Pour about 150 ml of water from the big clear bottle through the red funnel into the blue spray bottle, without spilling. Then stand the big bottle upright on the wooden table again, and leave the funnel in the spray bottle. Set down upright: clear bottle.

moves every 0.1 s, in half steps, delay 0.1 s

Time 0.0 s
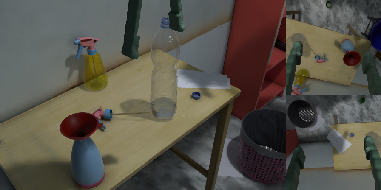C538 R598547462500600500434500425124e658462504 L507566381500600500434500425124e553468326

hold
L502508507505500504500
L507520516511502509500
L509534526518504516500
L513542534523504520500
L514546539526504522500
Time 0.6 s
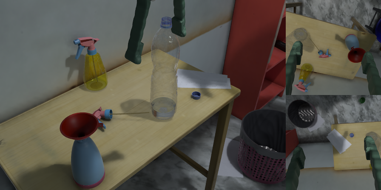C538 R598547462500600500434500425124e658462504 L509573388487598514432502427124e552476315

L516546540527504523500
L516546540527506523500
L514542539527506523500
L514542539529506522500
L514542539529506522500
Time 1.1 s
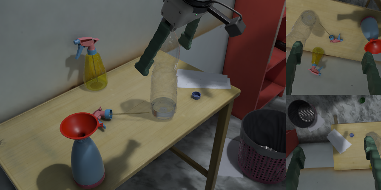C538 R598547462500600500434500425124e658462504 L513585399469586539428505431124e550497299

L513538534524504521500
L509530526520502517500
L507524522517502514500e506600468
L509522523515504513500
L510520522514504512500e513630479
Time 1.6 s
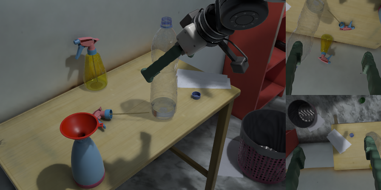C538 R598546462500600500434500425124e658462504 L516592405459574553425505434124e551524290

L508520518512502510500e520630483
L505520512512500510500e530606484
L505516515512502510500e534584485
L507522519514502512500e544590482
L509526526518502516500e567614481
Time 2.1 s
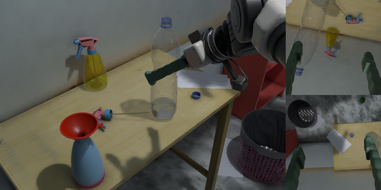C538 R598547462500600500434500425124e658462504 L518598411452561563423505437124e559552286

L512532529521504518500e591628483
L513532527523504520500e606626490
L512530526523504520500e611618500
L514532530523504520500e606606512
L515538534526504522500e602596522
